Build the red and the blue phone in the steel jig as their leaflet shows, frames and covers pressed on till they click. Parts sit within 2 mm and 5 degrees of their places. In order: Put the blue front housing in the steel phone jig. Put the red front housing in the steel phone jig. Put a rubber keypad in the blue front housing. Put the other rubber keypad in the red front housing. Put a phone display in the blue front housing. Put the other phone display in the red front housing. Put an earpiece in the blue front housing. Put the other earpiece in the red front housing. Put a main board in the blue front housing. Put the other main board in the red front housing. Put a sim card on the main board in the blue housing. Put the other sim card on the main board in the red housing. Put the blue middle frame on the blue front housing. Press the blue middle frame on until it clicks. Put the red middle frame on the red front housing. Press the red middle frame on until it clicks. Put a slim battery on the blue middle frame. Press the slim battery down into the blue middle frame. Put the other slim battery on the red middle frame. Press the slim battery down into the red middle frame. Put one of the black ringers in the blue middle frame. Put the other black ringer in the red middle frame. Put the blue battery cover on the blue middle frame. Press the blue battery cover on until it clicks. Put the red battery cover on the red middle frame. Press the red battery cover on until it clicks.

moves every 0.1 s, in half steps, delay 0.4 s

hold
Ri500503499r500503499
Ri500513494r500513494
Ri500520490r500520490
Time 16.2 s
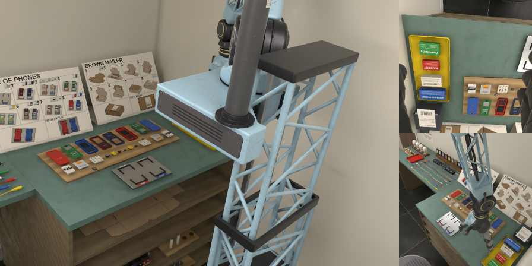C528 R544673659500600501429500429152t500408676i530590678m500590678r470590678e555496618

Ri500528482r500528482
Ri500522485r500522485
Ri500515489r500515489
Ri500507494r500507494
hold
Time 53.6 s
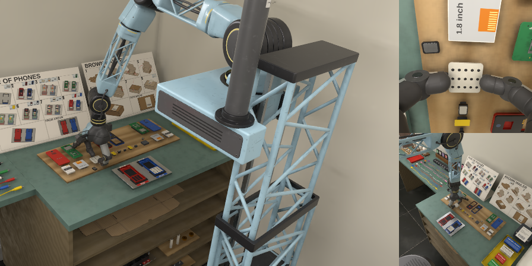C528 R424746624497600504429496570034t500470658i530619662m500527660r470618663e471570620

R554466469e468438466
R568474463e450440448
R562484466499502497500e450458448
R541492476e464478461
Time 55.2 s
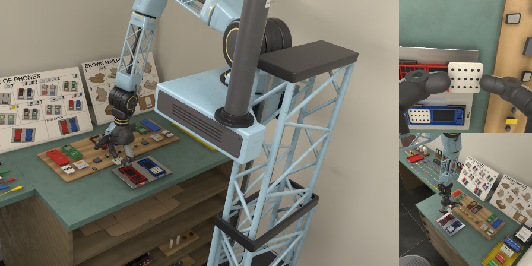C528 R454736608498600504430496572034t500470658i530618663m500527660r470617662e483556627

R523518485
R509508496
R500502500
hold
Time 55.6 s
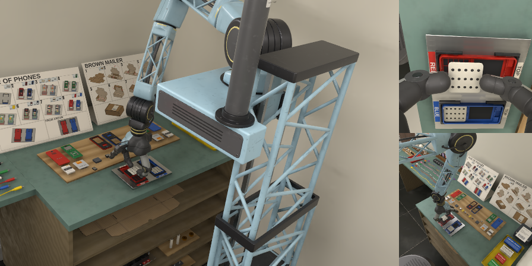C528 R469740600498600504431495572034t500470658i530618663m500527660r470617663e497565635

hold
R501508503
R501518503
R502518501
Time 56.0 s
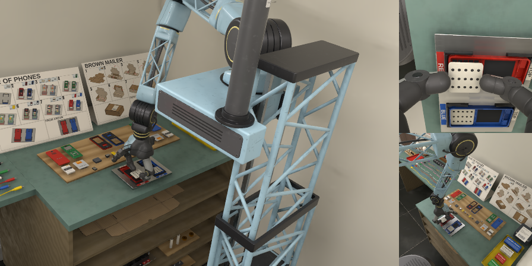C528 R470741600498600504431496572034t500470658i530618663m500527660r470617663e498566636

R500512500
R500506500500502500500
hold
hold
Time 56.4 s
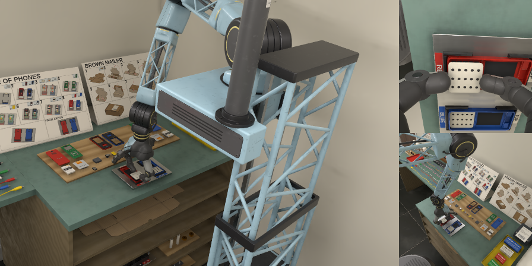C528 R470744600498600504431496572034t500470658i530618663m500527660r470617663e497569636

hold
Rm500499500
Rt500501500m500499500
Rt500499500m500501500
hold
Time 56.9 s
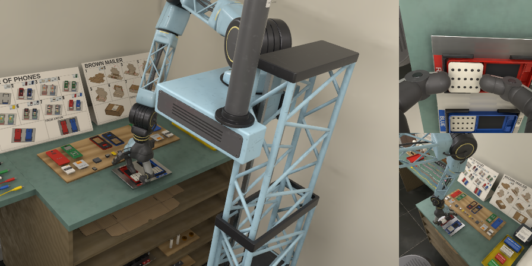C528 R470745600498600504432496573034t500470658i530618663m500527660r470617663e497570636

Rt500498500m500502500
Rt500498500i500503498m500502500r500503498
Ri500505496m500502500r500505496
Ri500505496r500506496
Ri500503497
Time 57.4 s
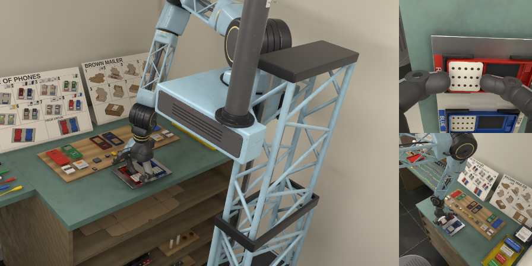C528 R470745600498600504432496573036t500469658i530618663m500528660r470617663e497570636

Ri500503497r500503498
hold
Ri500504496
hold
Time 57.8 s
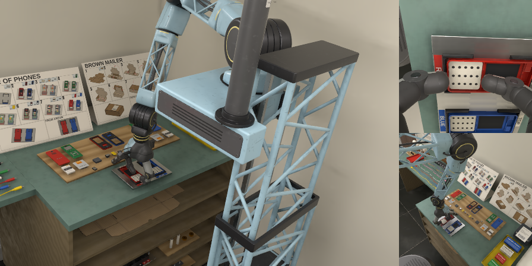C528 R470745600498600504432496573039t500468658i530622659m500530660r470624658e497570636

R500494500t500497500m500503500
R500484500t500496500m500504500
R502474510m500504500
R504466527e509460500
R508466551500498500500
R512468578
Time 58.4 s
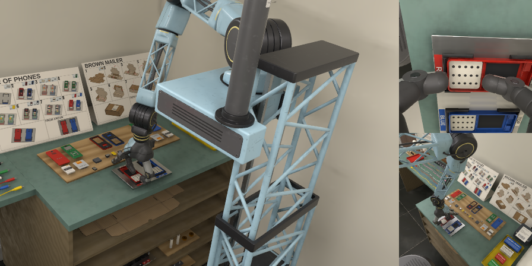C528 R470744600498600504432496573043t500466658i530621660m500532660r470624658e497568636

R515474595
R515480599
R514486601500498500500
R516490602
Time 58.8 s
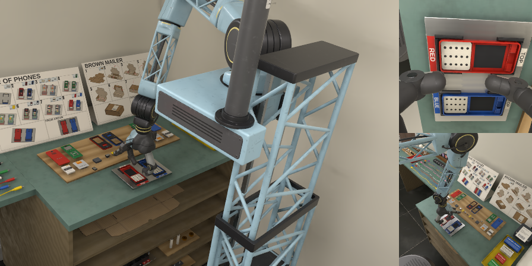C528 R471737610498600504431495572047t500464658i530621660m500535660r470624658e499558635

R516494600500498500500
R516496602
R516498602502498501500
R516502602
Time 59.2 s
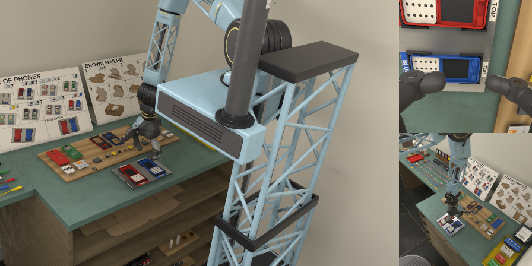C528 R474734631498600504430496572047t500464658i530621660m500535660r470624658e493550631

R518506601e458528481
R515508602e464540486
R514512601500498500500e481548497
R516516600e494552504
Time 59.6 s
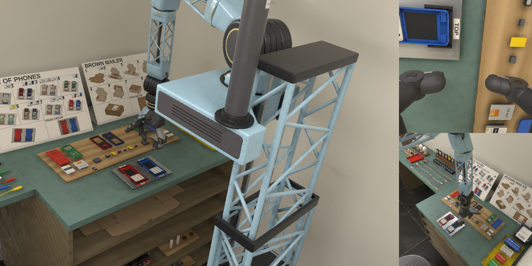C528 R478733652497600504429495571047t500464658i530621660m500535660r470624658e484551626

R517520590e503554508
R513524567e508552511
R506520541e507538508
R503510520e504518504
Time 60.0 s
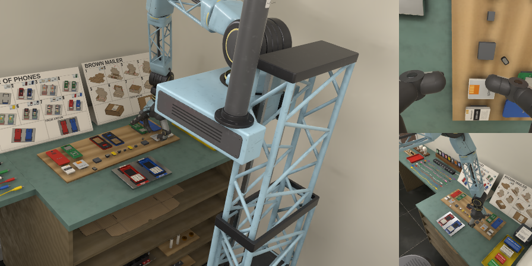C528 R481735673497600503429496570047t500464658i530621660m500535660r470624658e478561624

Re502502501
hold
R499500497502500501500
hold
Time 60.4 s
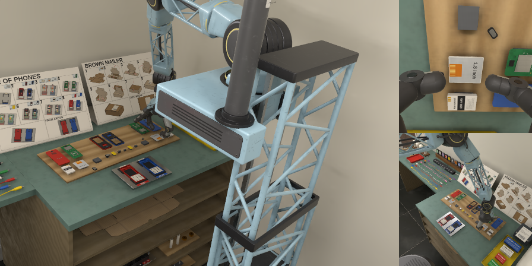C528 R482739683497600503429496570047t500464658i530621660m500535660r470624658e479569626

hold
R502516501
R502532501
R502534501
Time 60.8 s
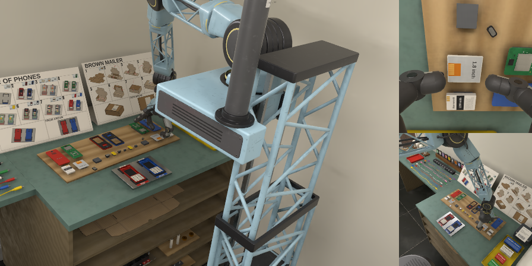C528 R482739683497600504429495570047t500464658i530621660m500535660r470624658e479568626

R500520500
R500510500
R500506500
hold
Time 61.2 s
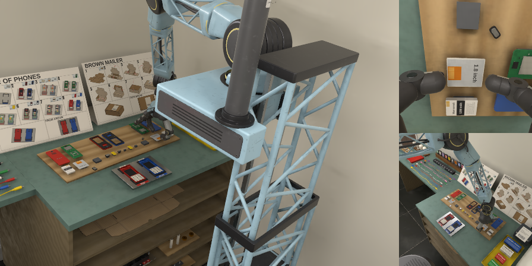C528 R482744684497600504429495570047t500464658i530621660m500535660r470624658e480573626

hold
hold
Rt500502500i500503497m500497500
Rt500504500m500495500
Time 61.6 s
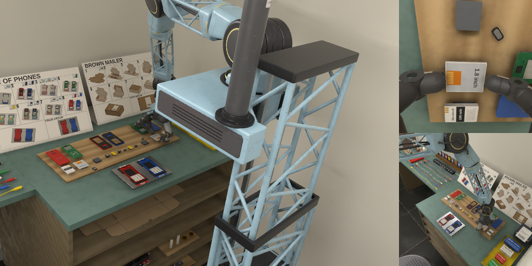C528 R482746684497600504429495570047t500464658i530621660m500535660r470624658e480575627

hold
Rt500503500m500495500
Rm500498499
Ri500503498r500499501
Ri500502498r500498502
Ri500501499
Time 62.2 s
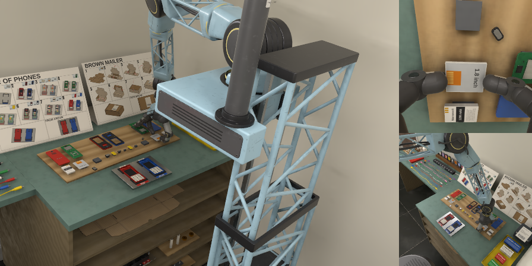C528 R482746684497600504429495570042t500466658i530620661m500531661r470624658e480575627

Ri500498501r500498502
Ri500496503
hold
R500494500
R500480500
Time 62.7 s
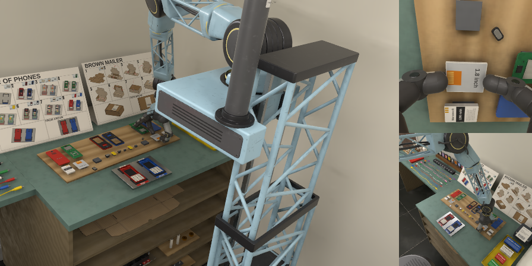C528 R482746684497600504429495570042t500466658i530620661m500532661r470622660e480575627

R499468488
R497462467
R496466437e495442493
R492470409498502499500e497436492
R493478391e508440497
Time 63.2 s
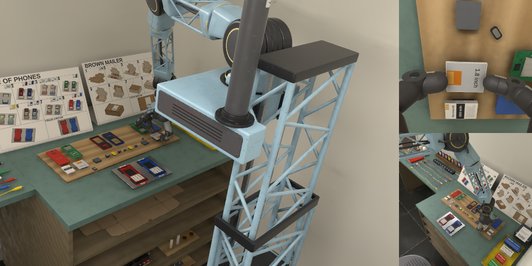C528 R482742683497600504429495570042t500467658i530618662m500532661r470622660e480571627

R493486386e525450508
R493498385498502499500e545466521
R493504385
R493510385498502499500e575500538
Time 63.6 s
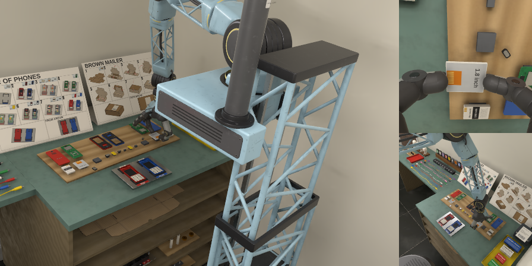C528 R481736666497600504429495571042t500467658i530618662m500532661r470622660e481557626

R493514386
R492522400
R494526428497502501500
R495524457
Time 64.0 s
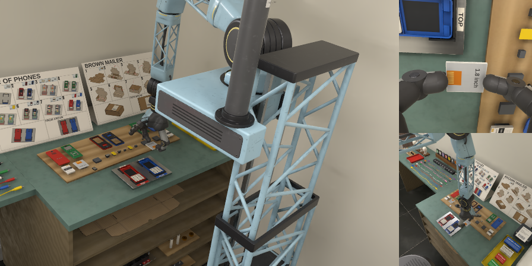C528 R480736642498600504430495572042t500467658i530618662m500532661r470622660e494552632

R497512483
R500504496
hold
hold
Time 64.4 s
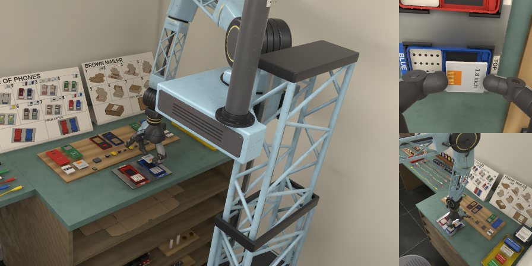C528 R479741626498600503431496572042t500467658i530618662m500532661r470622660e504559637

hold
R502508501
R502518501
R502518501
R500510500503500499500
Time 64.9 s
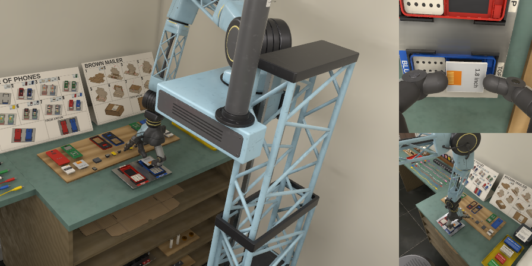C528 R479742626498600503431496572042t500467658i530618662m500532661r470622660e504560638

R500504500
R500504500
R500502500
hold
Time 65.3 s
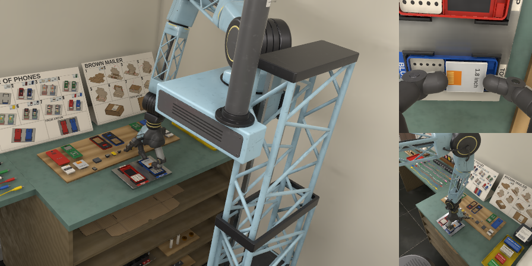C528 R479745626498600503431496572042t500467658i530618662m500532661r470622660e504563638

hold
hold
Rm500498499
Rt500501500m500499500
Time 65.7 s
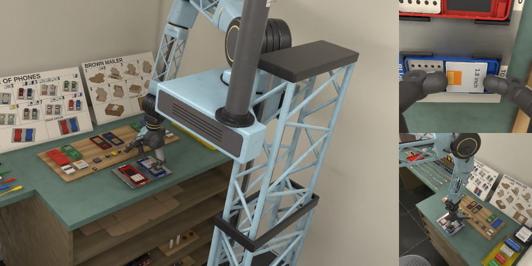C528 R479745626498600504431496572042t500467658i530618662m500532661r470622660e505564638

Rt500499500m500501500
hold
Rt500498500m500502500
Rt500497500i500503498m500502500r500501499
Ri500505496r500502498
Ri500505496r500503497
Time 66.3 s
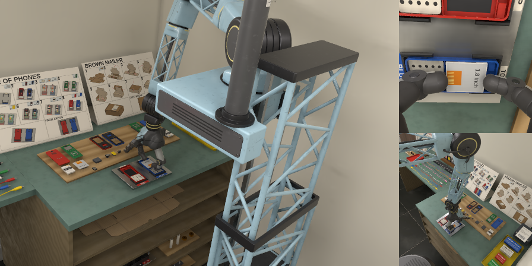C528 R479745626498600504431496572043t500466658i530618662m500532661r470622660e505564638

Ri500503497
Ri500502498
hold
hold
R500488500
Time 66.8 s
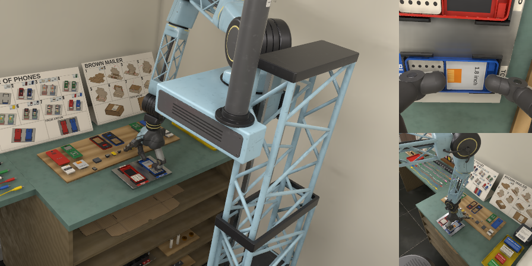C528 R479745626498600504431496572047t500464658i530623658m500534661r470624657e505564638

R498476499500496500500
R486468497500474500500e466462483
R471466494498448499500e436456467
R449468490498424499500e403454448
R437472486498412499500e383458434
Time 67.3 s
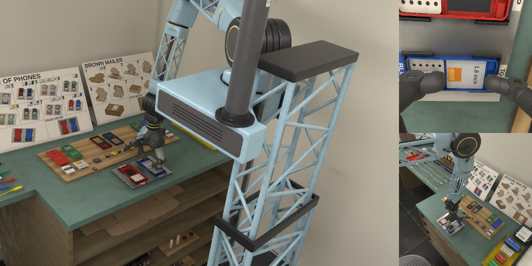C528 R479743626498600504431496572047t500464658i530624657m500534661r470624657e504561638

R427476485500402500500
R421480487500398500500
R419488483499394497500
R416490484501392498500
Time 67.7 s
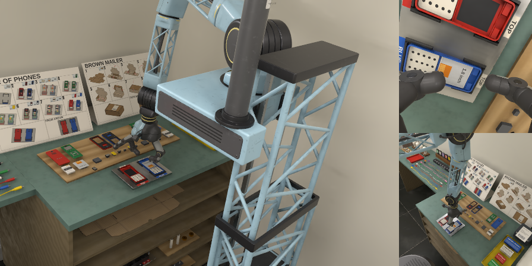C528 R470737624496600502405496530047t500463658i530624657m500534661r470624657e488553629

R414494483501392498500
R418498485500394500500
R416500484500394500500
R414502483500394500500
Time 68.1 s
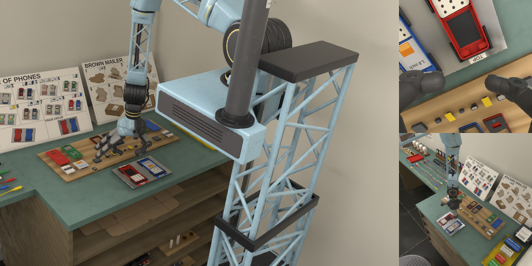C528 R452733621497600499410497456047t500463658i530624657m500534661r470624657e467549613

R414506483500394500500e454520454
R417508483502394501500e460522460
R417514483502394501500
R419518483502394501500
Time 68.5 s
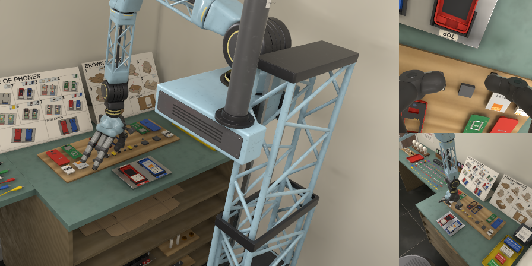C528 R435733617499600497468497405047t500463658i530624657m500534661r470624657e455551603

R432522488500410500500
R451522491500430500500e499536506
R473516495502460501500e507522513
R490508497501484503500e506510510
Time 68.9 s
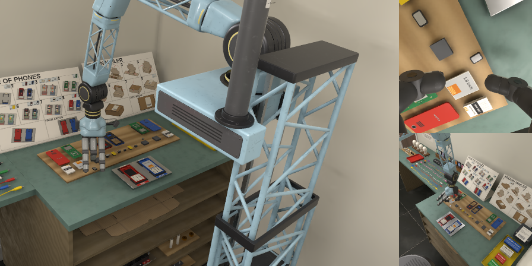C528 R418736613501600498544498410047t500463658i530624657m500534661r470624657e449557596

hold
hold
R500516500
R499530502499502502500
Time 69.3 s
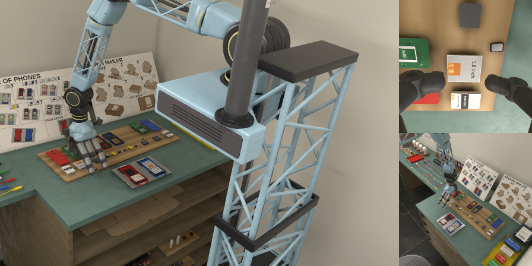C528 R411739612502600499572498430047t500463658i530624657m500534661r470624657e449562598

R500532500
R502522501
R500512500
R500508500
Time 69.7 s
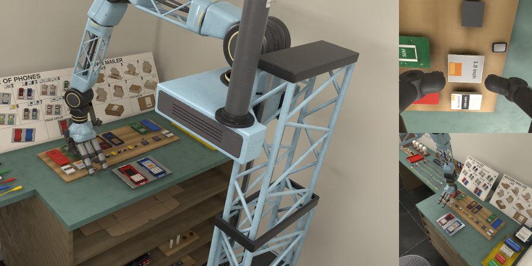C528 R410742612501600499571498430047t500463658i530624657m500534661r470624657e449565598

hold
hold
hold
hold
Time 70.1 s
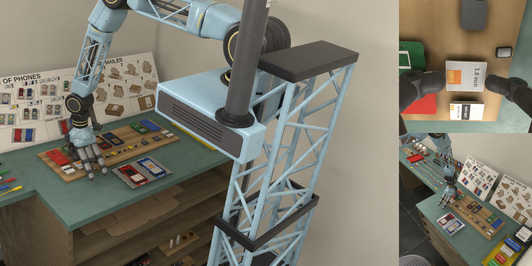C528 R410746612501600498571498430047t500463658i530624657m500534661r470624657e449568599

Rt500501500m500499500
Rt500504500m500496500
hold
Rm500495500
Rt500504500m500495500
Rt500502499i500499501m500498498r500499501
Ri500497503m500498498r500497503
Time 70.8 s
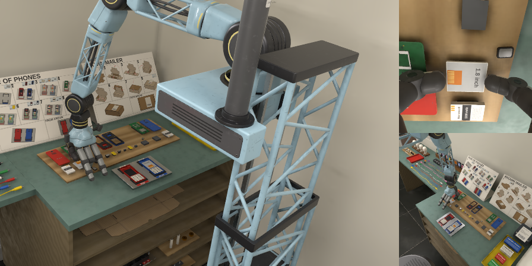C528 R410746612501600499571498430044t500465658i530624657m500532661r470624657e449568599

Ri500496504r500495504
Ri500495504
Ri500498502
Rr500498501
R502498501i500499501r500499501
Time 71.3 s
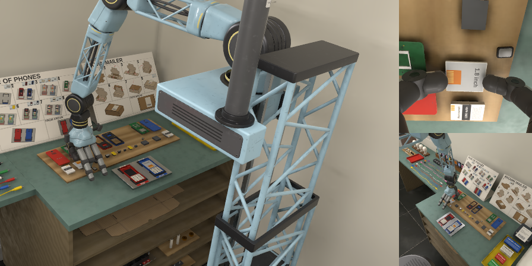C528 R410746612501600498571498430042t500466658i530623658m500532660r470623658e449568599

R502486501i500500499
R503474499500504500500
R510468498500526500500i500501499
R523472498500552500500i500499501
R539474498500580500500
